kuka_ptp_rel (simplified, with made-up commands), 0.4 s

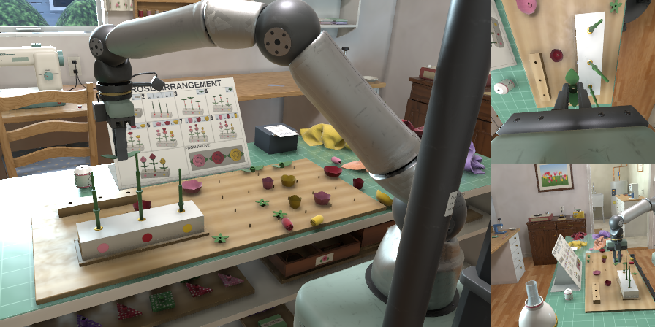R joints -56 38 -21 68 13 77 126, 480 428 201, 0 0 -100, -100 -1 0, 15. Torso joints 441. Camera -359 564 526, 82 -43 -39, -45 -89 3

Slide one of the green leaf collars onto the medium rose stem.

PTP_REL {A1 -5.48, A2 1.65, A3 0.73, A4 -5.88, A5 -0.28, A6 3.97, A7 7.98}
GRIP(13.0)
